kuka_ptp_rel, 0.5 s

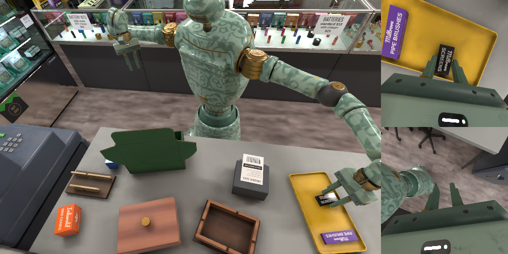R joints 99 66 -47 129 -111 125 -40, 399 -234 1050, 15 31 -94, 91 -42 0, 26. L joints 110 96 -102 51 -93 99 -118, 359 722 863, 31 -26 -91, -64 -76 0, 37. Torso joints 207. Base. Camera 839 537 1601, -45 -44 -78, -64 76 -6

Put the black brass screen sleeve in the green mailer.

L: PTP_REL {A1 0.07, A2 -0.06, A3 1.24, A4 -0.30, A5 -1.49, A6 1.41, A7 -0.35}
L: GRIP(32.5)
